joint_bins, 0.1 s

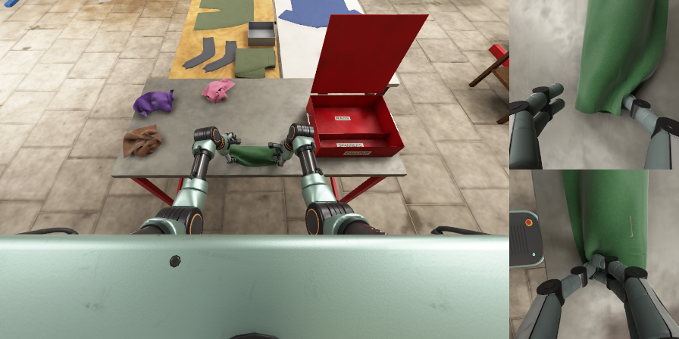R joints 21 -9 65 5 -78 3, 550 -105 882, 12 24 -96, 99 -2 11, 0, tips 0 -7 146, 12 4 147, -12 6 147. L joints 18 -9 68 8 -64 0, 595 100 894, 36 -28 -89, -93 -6 -35, 79, tips 0 47 145, 12 -49 147, -12 -48 147. Torso joints 896. Base. Head 0 63. Camera 116 0 1637, 45 0 -89, 0 -100 0

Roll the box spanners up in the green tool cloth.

128 128 128 128 128 128 0 128 128 128 128 128 128 128 128 128 125 129 131 131 130 126 145 128 127 128 128 130 128 128 130 128 128 128 128 128 128 128
